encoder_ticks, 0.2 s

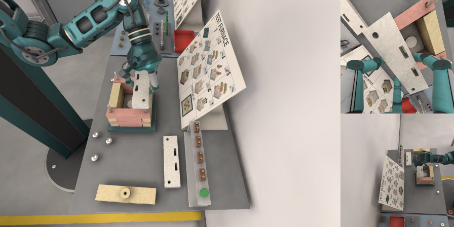R joints -50 16 102 -39 -102 -120, 385 253 173, -1 -1 -100, -91 41 0, 59, tips 0 -34 151, 40 23 152, -29 17 151. Torso joints 778. Base. Camera 653 -37 605, -26 47 -85, 83 56 5
1484,2226,3209,1602,887,681,59,0,-34,151,40,23,152,-29,17,151,778,0,0,2048

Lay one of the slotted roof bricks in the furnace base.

1483,2228,3190,1604,897,692,44,0,-27,148,20,12,147,-16,9,146,778,0,0,2048
